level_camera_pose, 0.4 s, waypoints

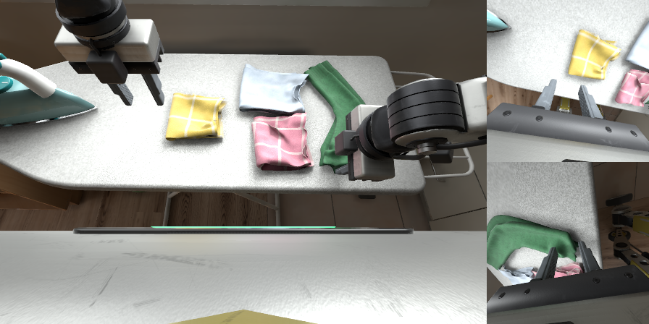R 194 413 193, 0 98 21, -5 21 -98, 41. L -169 312 260, 0 100 0, 100 0 0, 43. Base. Head 0 66. Camera 1324, 0 91 41, 100 0 0
R549603298500598521495521402041 L458578315500600500600500500043 B500500500 E500500

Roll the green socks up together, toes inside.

R548597298500600505470505405045
